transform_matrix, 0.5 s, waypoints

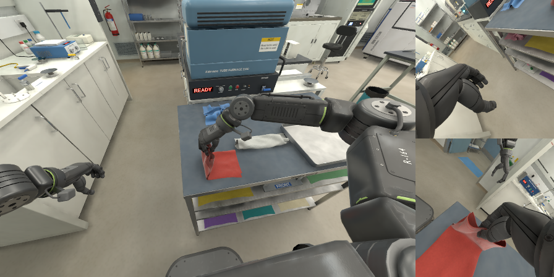R 439 -76 106, 0 4 -100, -1 100 4, 0, tips 13 32 105, 17 43 106, 3 41 105, -11 39 102, -23 40 92. L 396 293 91, 0 0 -100, -99 17 0, 40, tips 12 -13 104, 18 -66 105, 3 -66 105, -11 -66 102, -23 -67 92. Base. Camera 132 -15 504, 68 -13 -72, -19 -98 0
right matrix: -1.000 -0.008 0.000 0.439 -0.008 0.999 0.040 -0.076 0.000 0.040 -0.999 0.106; gripper: 0.000; thumb: 0.013 0.032 0.105; index: 0.017 0.043 0.106; middle: 0.003 0.041 0.105; ring: -0.011 0.039 0.102; little: -0.023 0.040 0.092
left matrix: -0.165 -0.986 0.004 0.396 -0.986 0.165 -0.004 0.293 0.004 -0.004 -1.000 0.091; gripper: 0.040; thumb: 0.012 -0.013 0.104; index: 0.018 -0.066 0.105; middle: 0.003 -0.066 0.105; ring: -0.011 -0.066 0.102; little: -0.023 -0.067 0.092
base: 0.000 0.000 0.000

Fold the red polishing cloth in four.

right matrix: -1.000 -0.009 -0.004 0.439 -0.009 0.971 0.237 -0.122 0.001 0.237 -0.972 0.093; thumb: 0.014 0.048 0.100; index: 0.016 0.033 0.102; middle: 0.004 0.038 0.104; ring: -0.011 0.038 0.102; little: -0.024 0.040 0.092
left matrix: -0.165 -0.986 0.004 0.396 -0.986 0.165 -0.004 0.293 0.003 -0.004 -1.000 0.092; little: -0.023 -0.068 0.092
